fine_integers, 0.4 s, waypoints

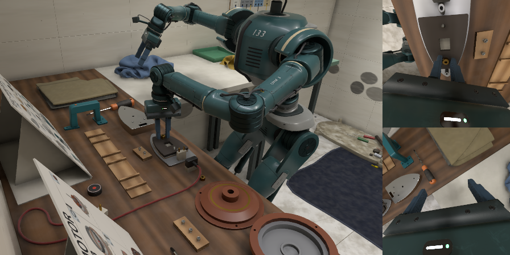R 449 -313 181, 48 -4 -87, -9 -100 0, 100. L 463 97 41, 0 1 -100, 100 -5 0, 20. Base. Camera 706 964 558, -32 -82 -48, -94 35 4
44936,-31264,18118,30180,-1435,7823,10032,46285,9734,4051,-22667,-21657,-24,2026,0,0,0

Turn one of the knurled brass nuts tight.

44967,-31198,18105,30180,-1436,7823,10032,46370,9794,4038,-26787,-16305,-45,875,0,6,3
